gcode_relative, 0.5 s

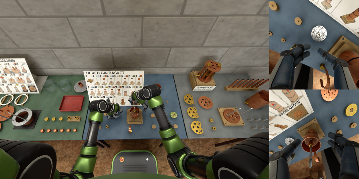R 443 -25 147, -3 -2 -100, -41 -91 3, 74, tips 0 -46 146, 12 45 147, -12 45 147. L 398 136 84, 0 2 -100, 43 -90 -2, 19, tips 0 18 146, 12 -18 147, -12 -18 147. Base. Head 0 58. Camera 101 1 912, 53 0 -85, 0 -100 0

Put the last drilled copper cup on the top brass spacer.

T1 G91 G1 X75.6 Y-89.4 Z-18.2 A0.1 B-0.4 C0.0 S74.4
T2 G91 G1 X0.0 Y0.0 Z0.0 A0.0 B0.0 C0.0 S19.1
